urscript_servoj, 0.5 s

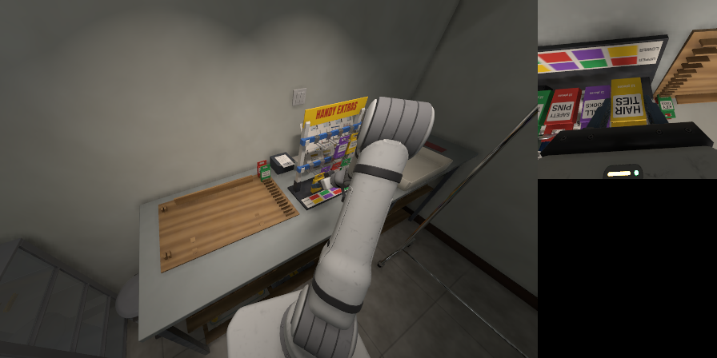R joints 40 31 117 85 35 -129, 568 -266 119, 67 17 -72, -25 97 0, 57. Torso joints 526. Base. Head -14 41. Camera 5 129 715, 73 -18 -66, -24 -97 0
servoj([0.7037, 0.5352, 2.0339, 1.4827, 0.6031, -2.2554])
rq_move(124)
set_torso([0.526])
set_base([0.000, 0.000, 0.0000])
set_head([-0.2474, 0.7211])

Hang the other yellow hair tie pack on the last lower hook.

servoj([0.6812, 0.5509, 2.0133, 1.4950, 0.5911, -2.2468])
rq_move(130)
set_head([-0.2484, 0.7210])
